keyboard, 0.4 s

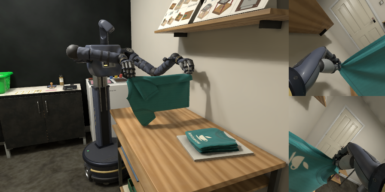R -70 168 1095, 22 78 -59, 26 -63 -73, 0, tips 15 39 125, 22 53 126, 4 53 127, -13 47 121, -28 49 110. L 286 168 1225, 21 78 -59, -27 63 73, 0, tips 15 -39 125, 22 -52 126, 3 -51 126, -12 -47 122, -28 -49 110. Base. Camera 1300, 0 26 97, 100 1 0

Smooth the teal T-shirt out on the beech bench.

R> a11 f28 w30 i1 L> a11 f27 w30 i1
